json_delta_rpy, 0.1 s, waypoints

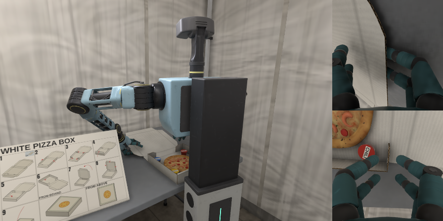R 360 -81 102, 1 1 -100, 95 31 1, 26, tips 19 -21 131, 19 21 131, -19 21 131, -19 -21 131. L 455 207 13, 31 -50 -81, -5 84 -54, 53, tips 17 -1 126, 19 -70 129, -19 -71 129, -19 -4 122. Base. Camera -671 452 548, 90 -38 -23, -39 -92 1

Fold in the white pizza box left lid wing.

{"right": {"position": {"x": -0.3, "y": 0.1, "z": 0.1}, "grip": 0.22, "thumb": {"thumb_x": 0.0, "thumb_y": 19.0, "thumb_z": -4.0}, "index": {"index_x": 0.0, "index_y": 15.0, "index_z": 2.0}, "middle": {"middle_x": 0.0, "middle_y": 15.0, "middle_z": 2.0}, "ring": {"ring_x": 0.0, "ring_y": 14.0, "ring_z": -4.0}}, "left": {"position": {"x": -0.5, "y": 0.2, "z": 0.3}, "rotation": {"roll": -0.2, "pitch": 0.4, "yaw": 0.4}, "grip": 0.45, "thumb": {"thumb_x": 2.7, "thumb_y": -5.1, "thumb_z": -2.0}, "index": {"index_x": 0.0, "index_y": 0.5, "index_z": 0.3}, "middle": {"middle_x": 0.0, "middle_y": 1.9, "middle_z": 0.4}, "ring": {"ring_x": 0.0, "ring_y": -0.9, "ring_z": -1.1}}, "base": {"forward": 0.7, "left": 0.8, "turn_left": 0.0}}
